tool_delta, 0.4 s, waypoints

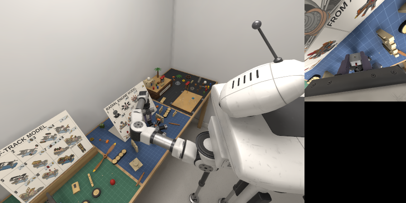R -61 904 827, 12 97 -23, 90 -1 43, 31. Base. Camera 965, -2 65 76, 100 3 0

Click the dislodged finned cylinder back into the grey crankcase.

R497493488500500495494
